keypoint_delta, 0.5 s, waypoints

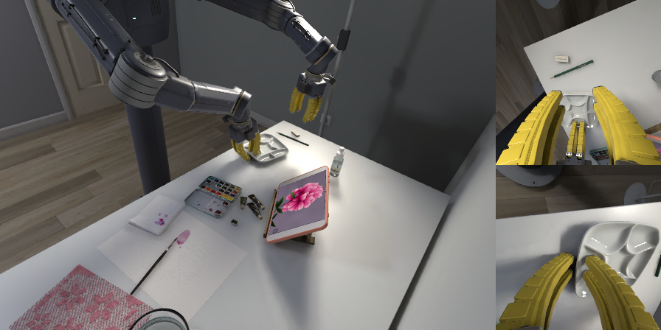R 44 625 882, 22 96 16, 78 -28 56, 17. L 234 495 977, -8 99 11, 59 14 -80, 51. Camera 637, 4 61 79, 100 -6 0

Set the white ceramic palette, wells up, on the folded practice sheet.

R493479495493502495507497505 L500500500497499504503501496
